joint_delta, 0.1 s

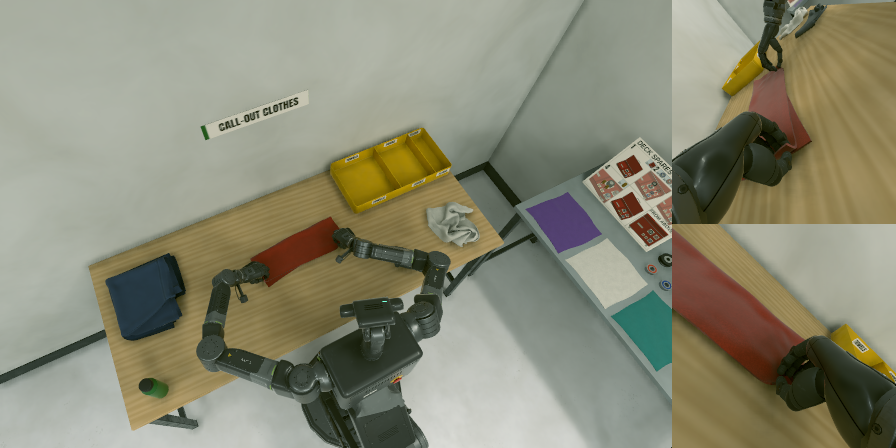R joints 50 45 -60 108 25 -63 53, 540 -179 16, 17 2 -99, 98 13 17, 5, tips 17 44 118, 21 61 122, 4 65 123, -13 66 122, -27 69 109. L joints 80 47 -94 74 132 -52 -75, 537 198 15, 3 -16 -99, -17 97 -17, 4, tips 17 -45 118, 21 -62 123, 4 -66 123, -13 -67 122, -28 -70 110. Torso joints 258. Base. Camera -142 262 1736, 40 -24 -88, -46 -89 4

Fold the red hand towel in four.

R495501501501487507505495t502514495i500490498m500493498r500496500l500496500 L495501502499512502488496t500496500i500507499m500505500r500505500l501505500 T499 B500500500
